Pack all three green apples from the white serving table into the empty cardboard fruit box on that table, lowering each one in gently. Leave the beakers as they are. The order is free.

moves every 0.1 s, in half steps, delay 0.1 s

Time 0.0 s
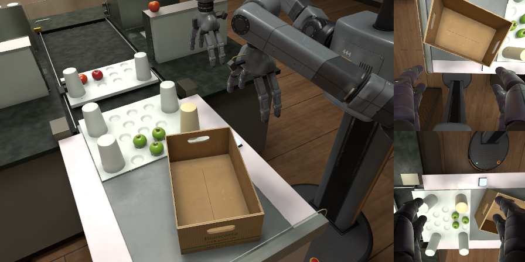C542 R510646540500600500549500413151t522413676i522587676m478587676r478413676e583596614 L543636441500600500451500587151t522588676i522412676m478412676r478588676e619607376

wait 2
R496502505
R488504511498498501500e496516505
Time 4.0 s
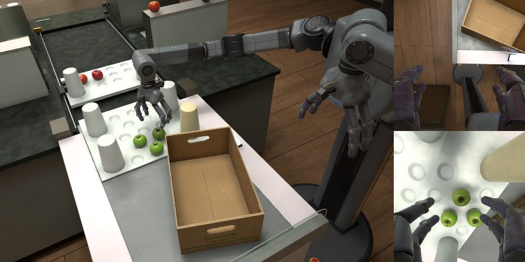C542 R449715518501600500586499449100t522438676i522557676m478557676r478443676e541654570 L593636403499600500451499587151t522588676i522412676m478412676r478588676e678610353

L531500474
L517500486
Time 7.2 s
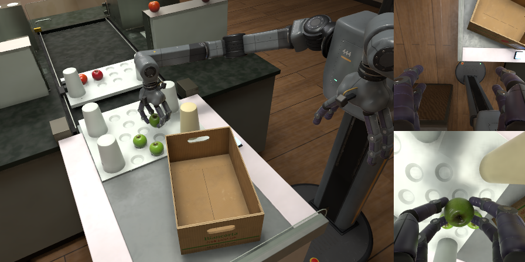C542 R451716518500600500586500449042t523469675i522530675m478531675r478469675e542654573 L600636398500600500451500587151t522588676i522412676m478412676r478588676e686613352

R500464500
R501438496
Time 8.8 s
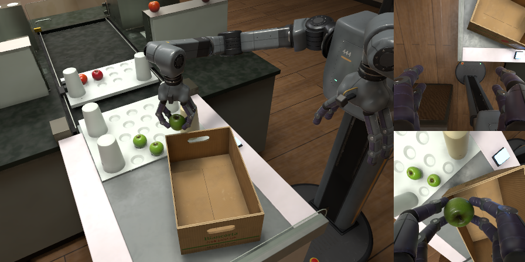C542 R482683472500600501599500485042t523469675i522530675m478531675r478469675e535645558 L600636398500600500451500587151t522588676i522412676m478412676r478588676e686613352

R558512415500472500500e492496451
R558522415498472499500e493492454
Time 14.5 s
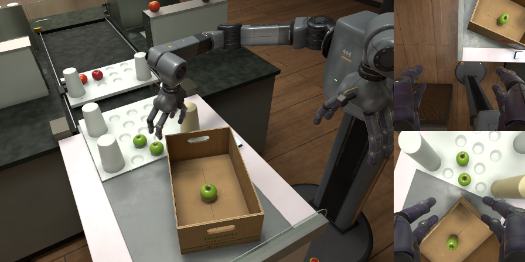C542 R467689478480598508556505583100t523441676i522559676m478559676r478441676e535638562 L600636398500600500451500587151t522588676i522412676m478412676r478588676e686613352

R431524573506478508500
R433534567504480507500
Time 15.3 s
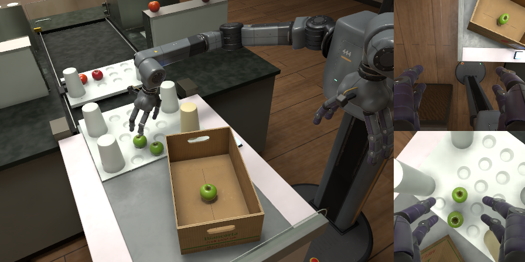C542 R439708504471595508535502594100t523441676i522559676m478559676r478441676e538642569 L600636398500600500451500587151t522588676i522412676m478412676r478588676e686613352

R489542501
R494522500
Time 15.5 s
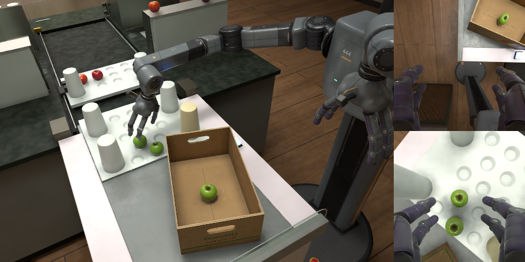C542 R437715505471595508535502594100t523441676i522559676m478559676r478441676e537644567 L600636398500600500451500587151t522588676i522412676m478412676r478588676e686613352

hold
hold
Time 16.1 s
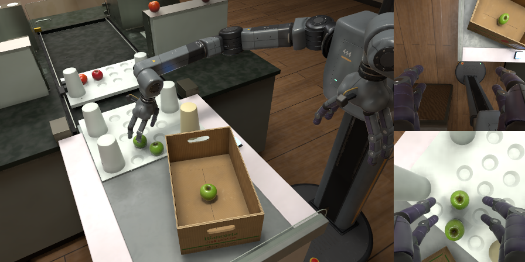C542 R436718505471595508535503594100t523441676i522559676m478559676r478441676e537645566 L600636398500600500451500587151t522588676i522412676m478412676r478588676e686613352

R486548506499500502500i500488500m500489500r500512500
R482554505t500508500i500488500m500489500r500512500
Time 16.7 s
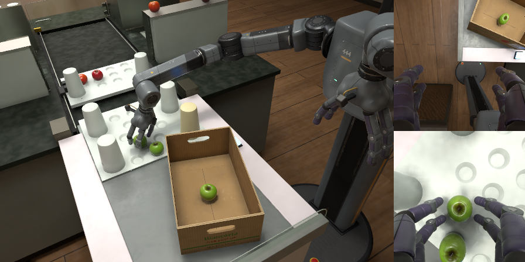C542 R432731507470595508535503594065t523457676i522542676m478542676r478459676e537650560 L600636398500600500451500587151t522588676i522412676m478412676r478588676e686613352

Rt500503499i500496499m500496499r500503499
Rt500504498i500493498m500492497r500507498
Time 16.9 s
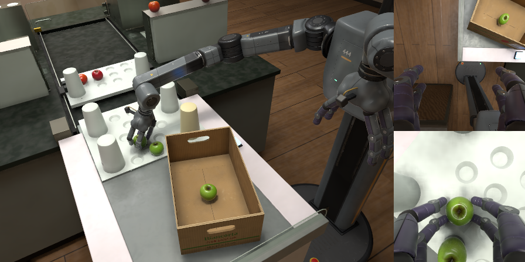C542 R431735507470595508535503594047t523467676i522533676m478534676r478468676e537651559 L600636398500600500451500587151t522588676i522412676m478412676r478588676e686613352

Rt500508497i500487496m500486495r500513496
Rt500511497i500485495m500483495r500517495
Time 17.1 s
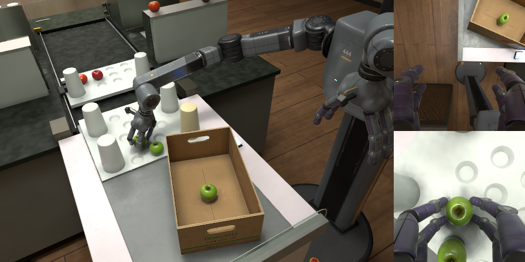C542 R431735507470595508535503594045t523467676i522532676m478533676r478468676e537651559 L600636398500600500451500587151t522588676i522412676m478412676r478588676e686613352

R502492501i500487496r500516496
R504484499m500485496
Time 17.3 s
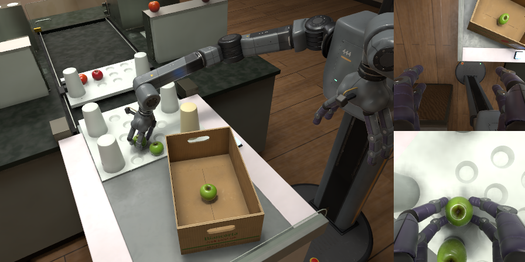C542 R431735507470595508535503594041t523468675i522529675m478531675r478469675e537651559 L600636398500600500451500587151t522588676i522412676m478412676r478588676e686613352

R509472499
R513460498
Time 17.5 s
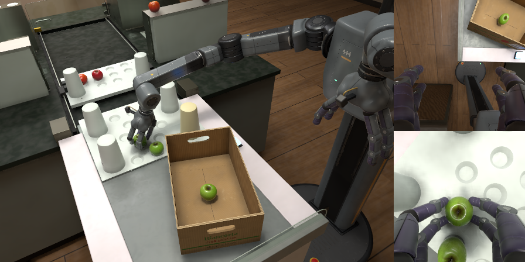C542 R431733507470595508535503594041t523469675i522529675m478531675r478470675e537651560 L600636398500600500451500587151t522588676i522412676m478412676r478588676e686613352

R518444495
R521436494
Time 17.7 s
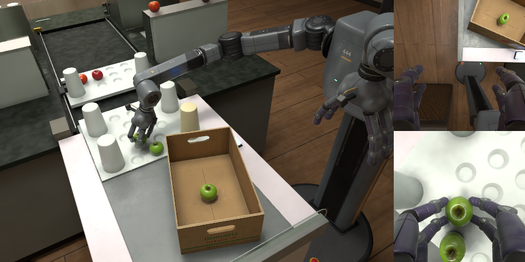C542 R432729506470595508535503594041t523469675i522529675m478531675r478470675e537649563 L600636398500600500451500587151t522588676i522412676m478412676r478588676e686613352

R518440495
R516452496
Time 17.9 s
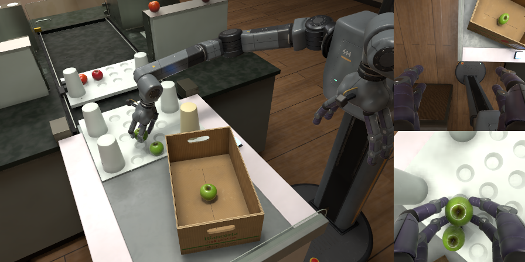C542 R435722506469595508535504594041t523469675i522529675m478531675r478470675e538647566 L600636398500600500451500587151t522588676i522412676m478412676r478588676e686613352

R509470497
hold
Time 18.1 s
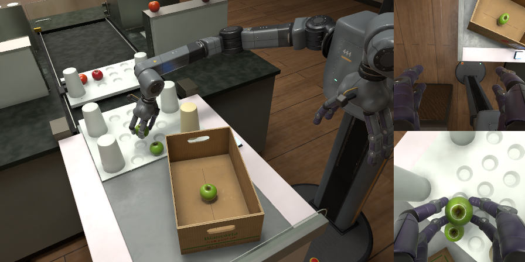C542 R436717505469595508535504594041t523469675i522529675m478531675r478470675e538645568 L600636398500600500451500587151t522588676i522412676m478412676r478588676e686613352

hold
hold
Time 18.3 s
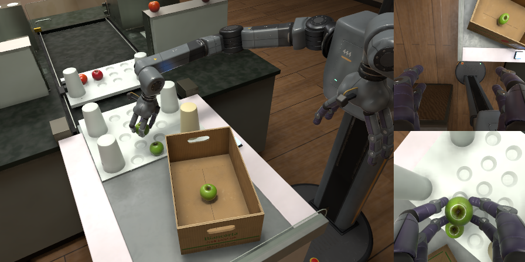C542 R437715505470595508535504594041t523469675i522529675m478531675r478470675e538645568 L600636398500600500451500587151t522588676i522412676m478412676r478588676e686613352

R504484499
R511464497
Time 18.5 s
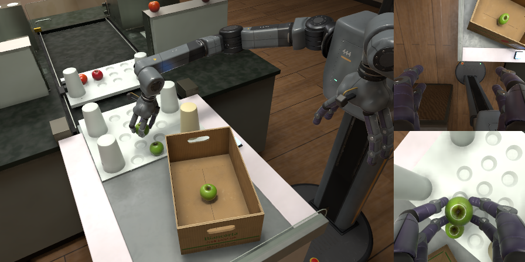C542 R437716505470595508535503594041t523469675i522529675m478531675r478470675e538645568 L600636398500600500451500587151t522588676i522412676m478412676r478588676e686613352

R521438494
R530422490
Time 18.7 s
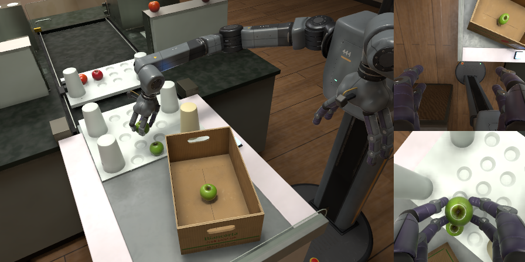C542 R438712505470595508535503594041t523469675i522529675m478531675r478470675e538643569 L600636398500600500451500587151t522588676i522412676m478412676r478588676e686613352

R541414481
R552418468501502498500
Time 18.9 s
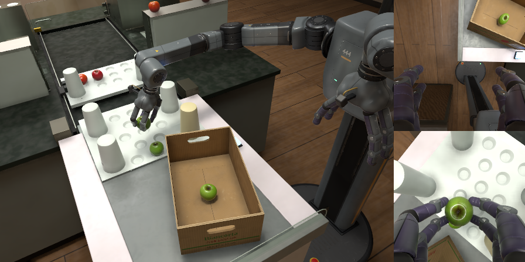C542 R441704504469595508535504594041t523469675i522529675m478531675r478470675e538641572 L600636398500600500451500587151t522588676i522412676m478412676r478588676e686613352

R562430454501508498500
R570444444501514496500
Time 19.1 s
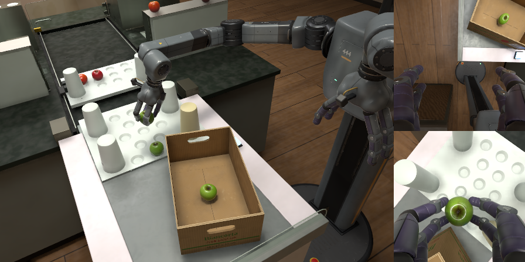C542 R445697502469595508535504594041t523469675i522529675m478531675r478470675e539638573 L600636398500600500451500587151t522588676i522412676m478412676r478588676e686613352

R574458435502516494500
R576468431500520494500
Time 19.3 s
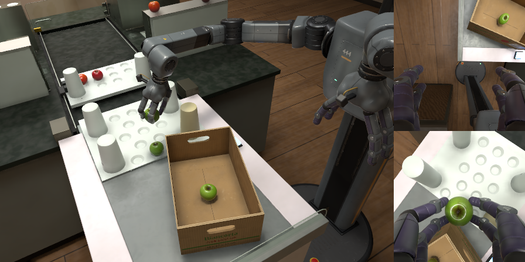C542 R454688495471595509540503592041t523469675i522529675m478531675r478470675e538637572 L600636398500600500451500587151t522588676i522412676m478412676r478588676e686613352

R576480429500522494500
R577486427500524494500
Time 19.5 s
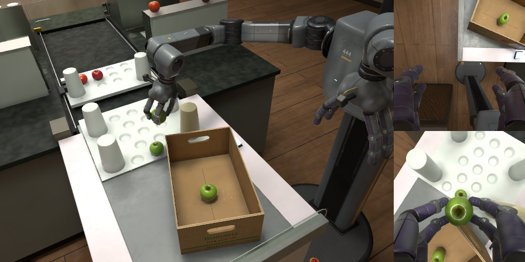C542 R462685487473596511547503588041t523469675i522529675m478531675r478470675e537636569 L600636398500600500451500587151t522588676i522412676m478412676r478588676e686613352

R577492425500526494500
R575498425500526494500
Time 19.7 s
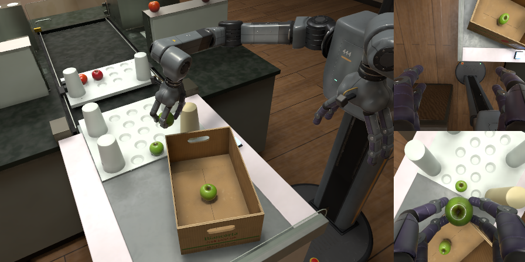C542 R471683480476596513555502584041t523469675i522529675m478531675r478470675e535636564 L600636398500600500451500587151t522588676i522412676m478412676r478588676e686613352

R575506427500526494500
R574514429500526494500e492498445
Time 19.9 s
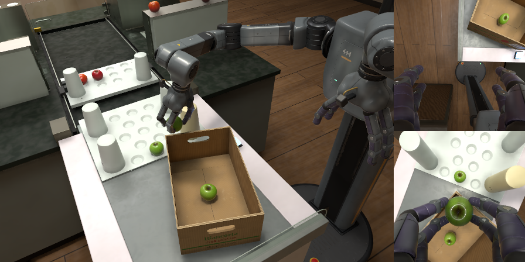C542 R479683471479597515563501578041t523469675i522529675m478531675r478470675e534637557 L600636398500600500451500587151t522588676i522412676m478412676r478588676e686613352

R573526433500526494500e493492448
R569538438500524494500e496496453
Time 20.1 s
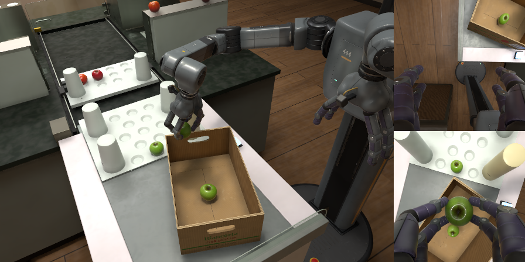C542 R488685463483597517570500571041t523469675i522529675m478531675r478470675e533637551 L600636398500600500451500587151t522588676i522412676m478412676r478588676e686613352

R564560449500524494500e498508458
R553574458499522496500e502522467
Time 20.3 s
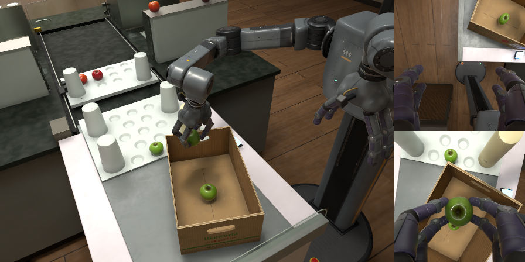C542 R496689456487597519577498564041t523469675i522529675m478531675r478470675e532637545 L600636398500600500451500587151t522588676i522412676m478412676r478588676e686613352

R539588474499518496500e505538478
R526596489497516495500e506540494
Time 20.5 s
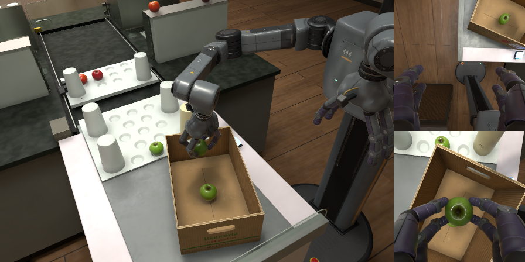C542 R502697451490597520582497557041t523469675i522529675m478531675r478470675e533639541 L600636398500600500451500587151t522588676i522412676m478412676r478588676e686613352

R514594502497512497500
R503584509498508499500
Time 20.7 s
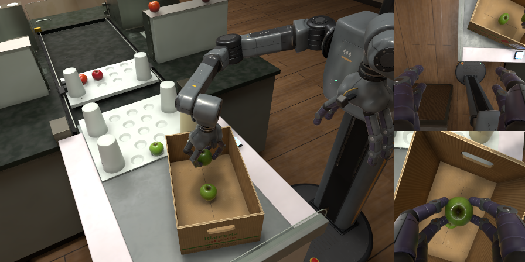C542 R505708450493598521586495551041t523469675i522529675m478531675r478470675e533643540 L600636398500600500451500587151t522588676i522412676m478412676r478588676e686613352

R500574513
R498564512
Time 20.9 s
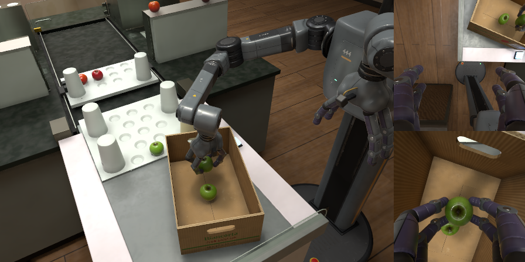C542 R506716450494598520587495549041t523469675i522529675m478531675r478470675e534647540 L600636398500600500451500587151t522588676i522412676m478412676r478588676e686613352

R496552511
R497544510
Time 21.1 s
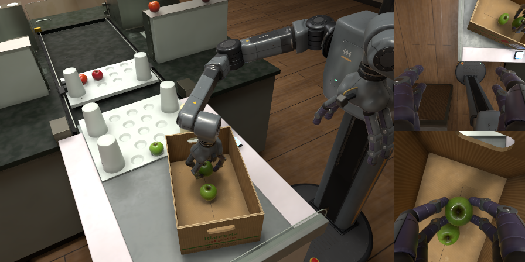C542 R506724452494598520588495548041t523469675i522529675m478531675r478470675e535650541 L600636398500600500451500587151t522588676i522412676m478412676r478588676e686613352

R498534508
R500524506
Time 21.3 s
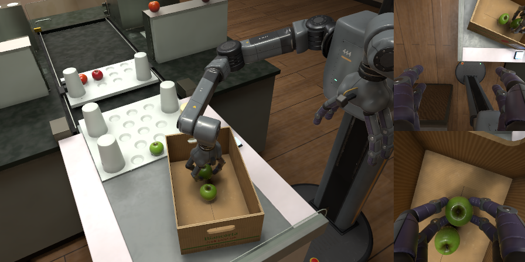C542 R505730453494598520588495548041t523469675i522529675m478531675r478470675e535652542 L600636398500600500451500587151t522588676i522412676m478412676r478588676e686613352

R499514504
R501508502
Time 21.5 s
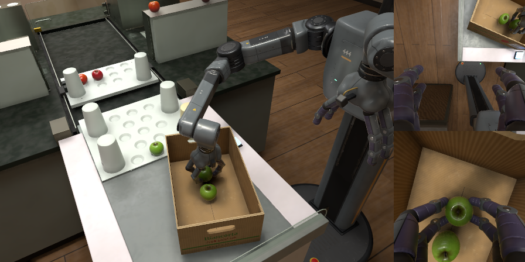C542 R505733454494598520587495548041t523469675i522529675m478531675r478470675e535653542 L600636398500600500451500587151t522588676i522412676m478412676r478588676e686613352

hold
hold
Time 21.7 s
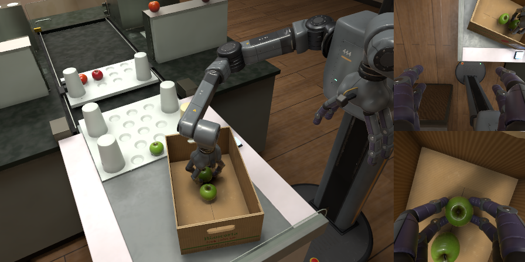C542 R505734454494598520587496548041t523469675i522529675m478531675r478470675e535653542 L600636398500600500451500587151t522588676i522412676m478412676r478588676e686613352

hold
R500502500t500504499i500494499m500493499r500508498
R500500500t500499500i500499500m500499500r500501500
